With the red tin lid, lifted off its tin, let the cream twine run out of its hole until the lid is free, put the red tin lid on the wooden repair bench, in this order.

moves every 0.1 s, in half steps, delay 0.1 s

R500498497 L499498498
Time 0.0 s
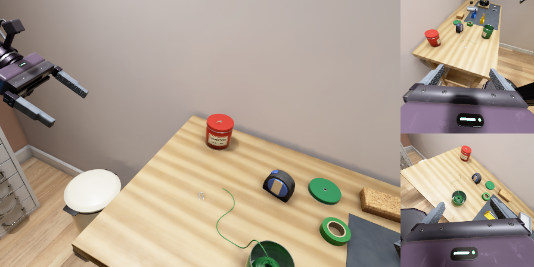C539 R546570280499566575590467530110e541554161 L437584368581555481479498402110e335529317

B504498500
B514494500
B527488500
L510502503 B537484500
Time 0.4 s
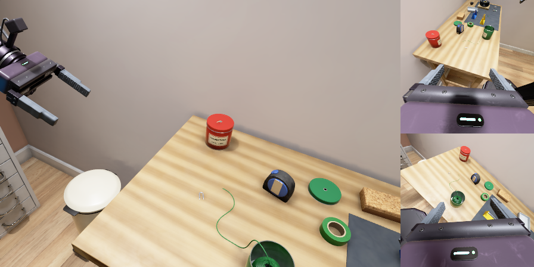C539 R551569283499566575589467530110e547553164 L441584371582555482479498402110e341530321

R511506504 B542481500
B542481500
B536484500
B526488500
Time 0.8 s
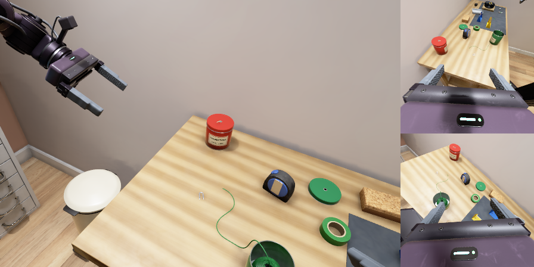C539 R570571295498566575590468530110e564554174 L461584382581555481479498402110e358530331

B513494500
hold
hold
hold
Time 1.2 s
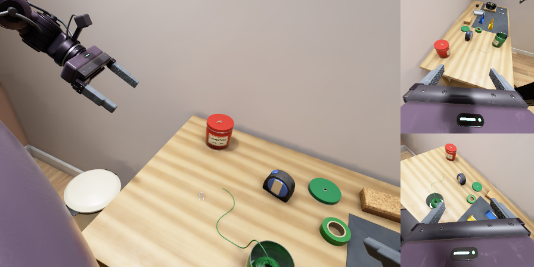C539 R572570295499566575590467530110e567554176 L462584383582555481479498402110e361529332

hold
hold
hold
hold
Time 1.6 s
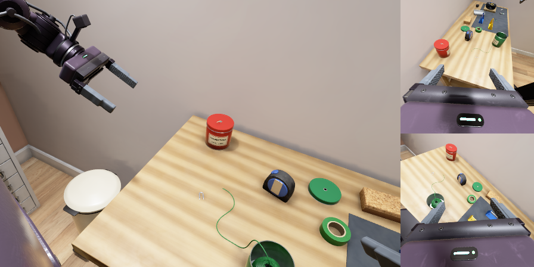C539 R572571296499566575590467530110e567554176 L463584383581555481479498402110e361530333

hold
hold
L503500500500498500494
L521504507498492504500
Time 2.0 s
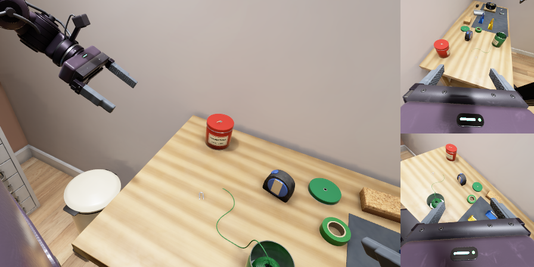C539 R572570296499566575590467530110e567554176 L463584383582555482480498402110e361529333

L541506511497482510500
L559508517497474515500
L573512522495468519500
L584516526494462522500
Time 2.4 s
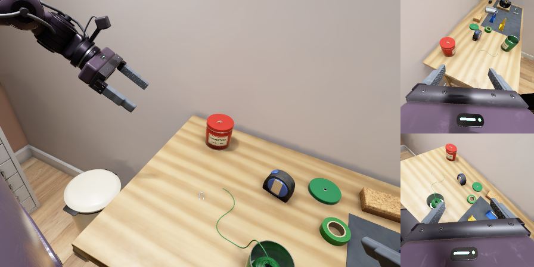C539 R572570296499566575590467530110e567554176 L476587388577563494498493400104e366533339

L590518529494458525500
L592516530494458525500
L592516530494456525500
L592516530494456525500
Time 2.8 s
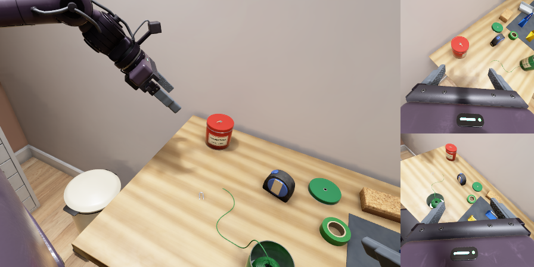C539 R572570296499566575590467530110e567554176 L496591395563577513532490406104e385540353

L590516529494458525500e636504554
L586520527494458525500
L576524527494458522500
L560536525496462521500
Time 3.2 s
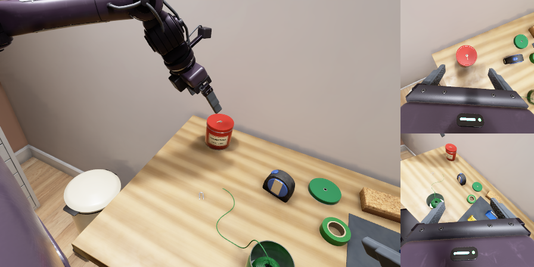C539 R572570296499566575590467530110e567554176 L516596401541587526561494421104e416540362

L543544523496470518500
L523544517495478514500
L508536514497484510500
L501520507501490504500
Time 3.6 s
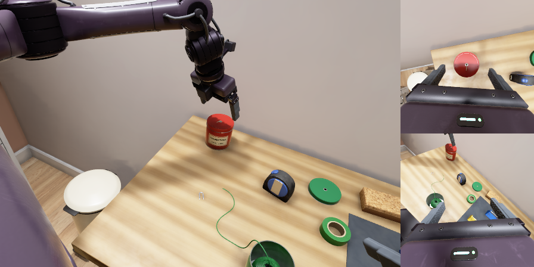C539 R572570296499566575590467530110e567554176 L523605406526592529575499434104e434540361

hold
hold
hold
hold
hold
